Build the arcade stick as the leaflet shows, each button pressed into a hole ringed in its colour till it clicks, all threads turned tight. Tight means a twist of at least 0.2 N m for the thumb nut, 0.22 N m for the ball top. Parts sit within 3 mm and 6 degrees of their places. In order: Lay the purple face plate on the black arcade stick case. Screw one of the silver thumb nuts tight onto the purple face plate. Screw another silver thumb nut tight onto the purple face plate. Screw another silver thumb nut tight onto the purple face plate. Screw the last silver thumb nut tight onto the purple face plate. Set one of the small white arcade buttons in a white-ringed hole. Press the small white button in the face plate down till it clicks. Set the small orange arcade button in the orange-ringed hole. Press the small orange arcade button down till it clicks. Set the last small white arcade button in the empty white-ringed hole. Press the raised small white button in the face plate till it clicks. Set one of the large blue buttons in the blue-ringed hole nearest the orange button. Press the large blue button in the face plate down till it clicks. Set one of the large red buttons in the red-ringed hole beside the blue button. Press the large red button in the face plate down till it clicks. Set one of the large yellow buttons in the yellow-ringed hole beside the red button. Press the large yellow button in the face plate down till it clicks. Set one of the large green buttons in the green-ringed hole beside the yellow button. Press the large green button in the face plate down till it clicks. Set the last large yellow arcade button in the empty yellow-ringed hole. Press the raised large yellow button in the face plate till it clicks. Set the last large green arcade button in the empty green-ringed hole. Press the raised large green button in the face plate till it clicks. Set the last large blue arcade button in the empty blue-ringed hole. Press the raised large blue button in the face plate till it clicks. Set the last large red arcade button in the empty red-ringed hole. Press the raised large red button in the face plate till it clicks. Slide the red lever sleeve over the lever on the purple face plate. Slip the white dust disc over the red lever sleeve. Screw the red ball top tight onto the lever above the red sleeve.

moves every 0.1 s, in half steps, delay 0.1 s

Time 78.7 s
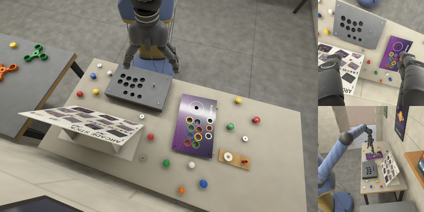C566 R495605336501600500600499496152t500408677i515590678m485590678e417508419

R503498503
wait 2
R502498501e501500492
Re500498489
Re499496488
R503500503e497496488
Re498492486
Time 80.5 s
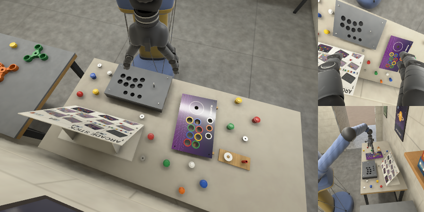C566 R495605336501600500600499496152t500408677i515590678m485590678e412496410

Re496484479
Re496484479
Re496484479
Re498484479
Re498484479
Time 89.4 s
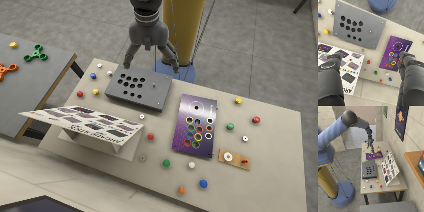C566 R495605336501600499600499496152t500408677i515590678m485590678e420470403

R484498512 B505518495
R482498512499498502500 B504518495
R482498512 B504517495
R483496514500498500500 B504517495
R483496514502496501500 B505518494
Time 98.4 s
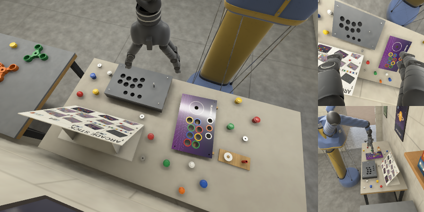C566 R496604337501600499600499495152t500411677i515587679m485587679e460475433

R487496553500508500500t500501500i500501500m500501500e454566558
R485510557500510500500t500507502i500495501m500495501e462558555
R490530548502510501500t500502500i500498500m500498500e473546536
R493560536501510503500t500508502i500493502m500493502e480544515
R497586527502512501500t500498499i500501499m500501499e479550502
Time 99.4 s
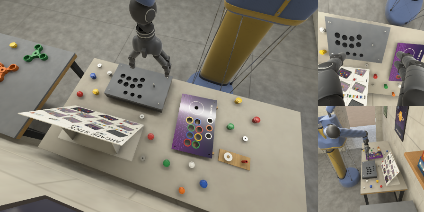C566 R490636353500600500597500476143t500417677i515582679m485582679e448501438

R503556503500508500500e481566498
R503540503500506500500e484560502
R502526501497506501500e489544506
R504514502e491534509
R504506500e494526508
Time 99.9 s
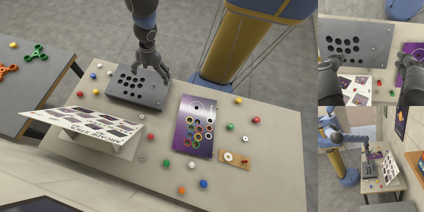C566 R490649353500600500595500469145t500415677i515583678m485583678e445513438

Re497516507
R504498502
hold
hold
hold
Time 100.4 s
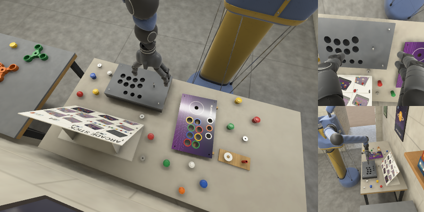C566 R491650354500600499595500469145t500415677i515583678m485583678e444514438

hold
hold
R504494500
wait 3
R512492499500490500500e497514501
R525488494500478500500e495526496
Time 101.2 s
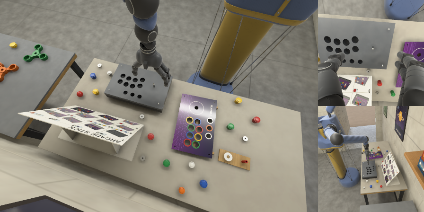C566 R491649353500600499596500472145t500415677i515583678m485583678e444515438

R549488484502468501500
R571488473500460500500
R599490461500452500500
R616492456500446500500e534482395
R624496453500440500500e544482382
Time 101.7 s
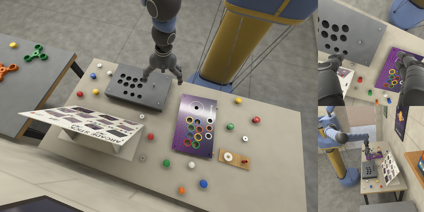C566 R508647346500600500600500505145t500415677i515583678m485583678e447515426

R624496453501436498500e550486382
R623500454501434498500e557490383
R620506453501434498500e562496385
R614522457499434497500e563512393
R605538461499436497500e565522398
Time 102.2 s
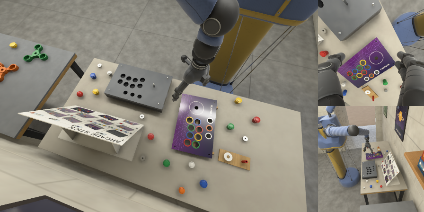C566 R543649333500600501576500565145t500415677i515583678m485583678e466511386

R584558470498438499500
R561574477498442499500
R536572488499450497500
R518564495499456497500
R506548501498466499500e509528484
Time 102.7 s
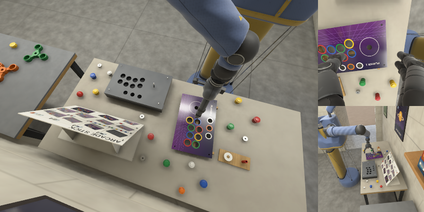C566 R557667327500600501535499594145t500415677i515583678m485583678e477522369

R504532502498474499500e503518493
R504516502498486499500e497522501
R501508503e490530509
Re486520511
R502500501500500500500
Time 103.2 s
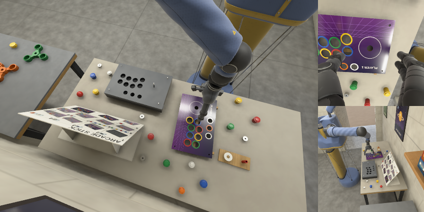C566 R557672327500600500524500597145t500415677i515583678m485583678e478525368

hold
hold
hold
R502504501
R502512501
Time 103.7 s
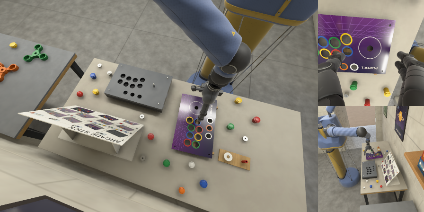C566 R557673327500600500524500597145t500415677i515583678m485583678e477527368

R504526500
R504534500
R504538502499502502500
R502532501
R502522501
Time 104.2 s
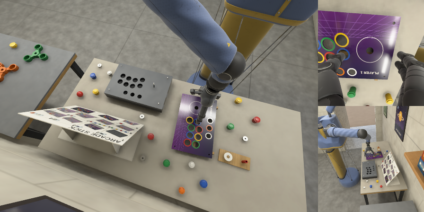C566 R557681326500600500525500597145t500415677i515583678m485583678e478534366

R501516503
R503510503
R502504501e488522508
Re490520513
hold
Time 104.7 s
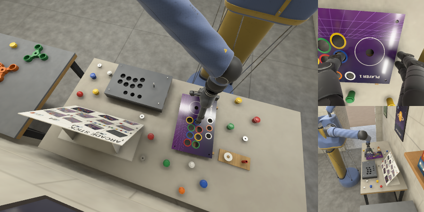C566 R557684326500600500525500597145t500415677i515583678m485583678e477538367

hold
Rt500501500
hold
hold
hold
Rt500508500i500492500m500493500
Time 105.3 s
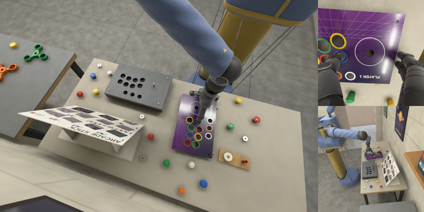C566 R557684327500600500525500597144t500416677i515583678m485583678e477538367

Rt500512500i500489500m500489500
Rt500507500i500498500m500498500
Rt500505502i500497501m500497501
Rt500517504i500487503m500487503
R504496502t500529504i500476504m500476504
Rt500529503
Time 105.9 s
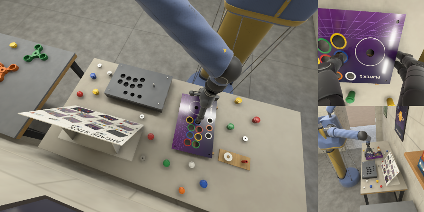C566 R557684327499600500525500597131t500423678i515577679m485577679e477538367

Rt500531501i500475502m500475502
R502498501500500500500
R502496501
R502494501
R502490501
R502484501
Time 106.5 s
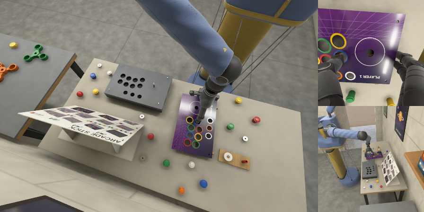C566 R557684327500600500525500597130t500423677i515576679m485576679e477538367

R504480502
R503474499
R503470499
R502470501
R503474503
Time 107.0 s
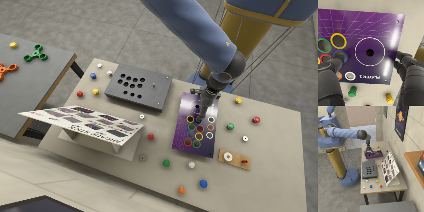C566 R557678327500600500525500597130t500423677i515576679m485576679e476534368

R504480502
R503486499
hold
R502494501497500501500
hold
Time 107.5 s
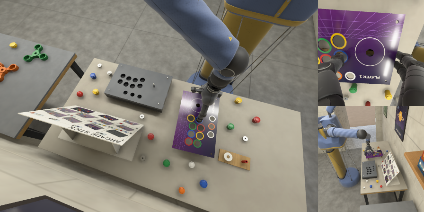C566 R557675327500600500525500597130t500423677i515576679m485576679e476532368

hold
hold
R502490501500506500500
R502482501499514502500
R499470502497520501500e497484507
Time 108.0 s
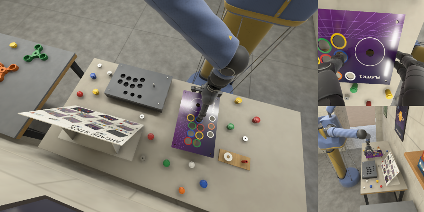C566 R557674327500600500529500596130t500423677i515576679m485576679e476531369

R497458503497526501500
R488444508500530500500
R476436514500534500500
R460436515499540502500
R446446522499544502500e457470562
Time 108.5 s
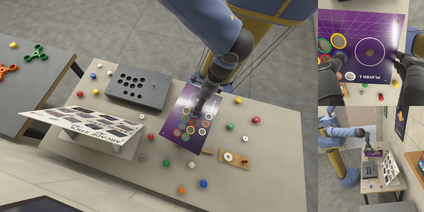C566 R552660329499600499556501583130t500423677i515576679m485576679e470524377

R433458527499546502500e453478571
R420468532500548500500e446486586
R408480535502548501500
R401490539501548503500
R399494540501550503500
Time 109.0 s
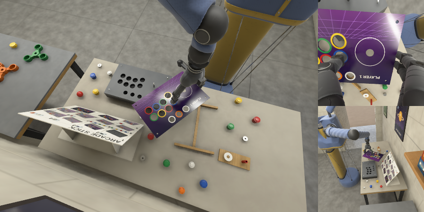C566 R529654337500600500585500552130t500423677i515575679m485576679e456521400

R401496539499552502500e455508600
R409498536499550502500e464506591
R415498534501548503500e470510583
R425502530501546503500e474514574
R433504527501544503500e481516562
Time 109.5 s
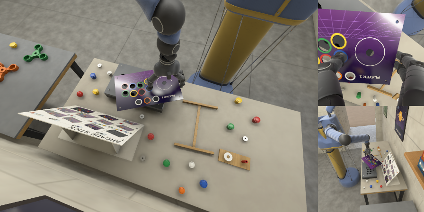C566 R505654346500600501600500509130t500423677i515575679m485576679e446523424

R446506522501540503500e488514547
R459508519501536503500
R470510513499532502500
R479512508500528504500
R489512504500522504500
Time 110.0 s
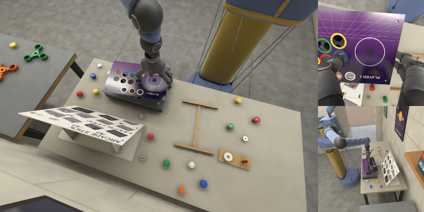C566 R494658351500600501597500477130t500423677i515575679m485575679e444526434

R499510502501516503500
R504506502499510502500
hold
R504498502
R502496501502500501500
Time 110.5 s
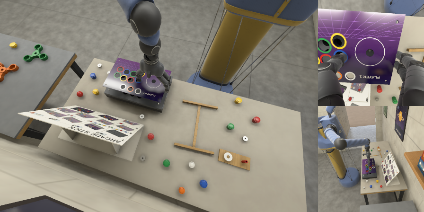C566 R493660351500600501595501468130t500423677i515575679m485576679e443528434

R502496501
hold
hold
R503504503
R503516503
R503526503e499510493
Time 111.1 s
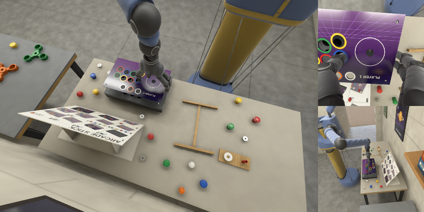C566 R493661351500600501595501468130t500423677i515575679m485576679e443529433

R502530501
R502526501
R503522503
R501510503
hold
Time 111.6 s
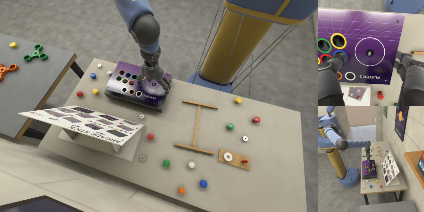C566 R493669351500600502595501469130t500423677i515575679m485576679e444532431

R504498502
hold
hold
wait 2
R503498499
R503500497
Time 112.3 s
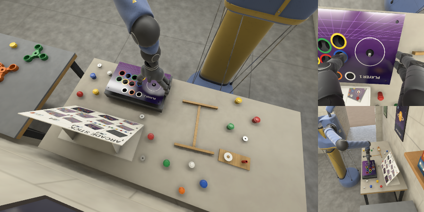C566 R493670351500600501595501468130t500423677i515575679m485576679e444532431

R503502499500500500500
hold
R504500502498500499500
R504500502499500497500
R502502501
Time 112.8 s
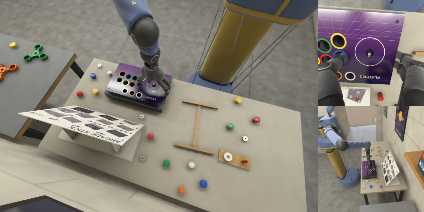C566 R493671351501600501595499468130t500423677i515575679m485576679e443533432

R502502501
R502500501498500499500
R502498501499500497500
hold
hold
